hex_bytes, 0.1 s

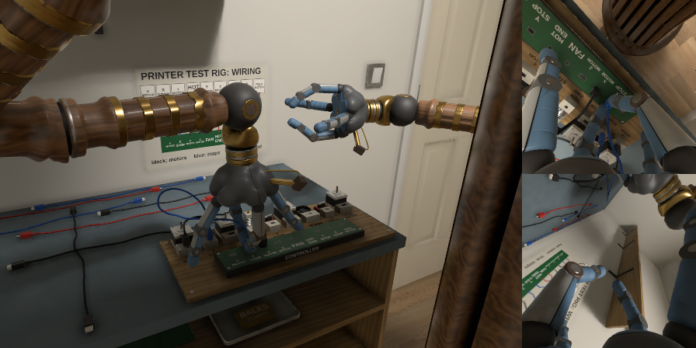R 86 198 905, -99 0 -15, 0 -100 0, 23, tips 0 -21 179, 146 0 157, 0 21 179, -146 0 158. L -24 412 657, 5 100 3, 46 0 -89, 5, tips 0 12 177, 122 0 175, 1 -12 178, -116 0 177. Base. Camera 451, 0 37 93, 100 -1 0

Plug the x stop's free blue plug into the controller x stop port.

800800800800800800E0E800800800800800800800800800800800800800800800800800800FFF8009238BF8178007FC8056BF93F83D80080B800800800
